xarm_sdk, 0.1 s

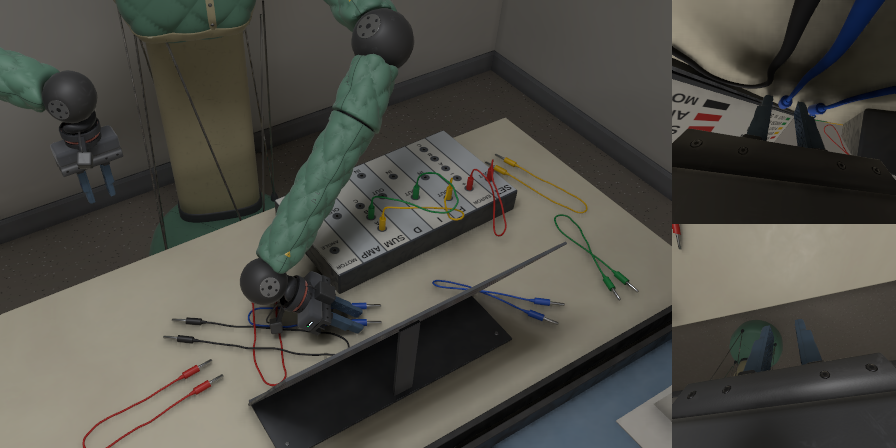R 682 -216 1031, 5 2 -100, 34 -94 0, 29. L 917 229 817, 15 81 -57, -98 19 0, 29. Camera 1775 8 1938, -70 15 -70, 21 98 0
right.set_servo_cartesian([682.2, -216.1, 1031.4, -179.9, -3.0, 19.7])
right.set_gripper_position(222)
left.set_servo_cartesian([916.5, 228.8, 817.2, 179.7, 55.4, -101.1])
left.set_gripper_position(222)

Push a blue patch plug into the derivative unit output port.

right.set_servo_cartesian([682.1, -215.8, 1031.5, -180.0, -3.0, 19.8])
left.set_servo_cartesian([915.8, 229.0, 816.9, 179.6, 54.9, -101.7])
left.set_gripper_position(0)
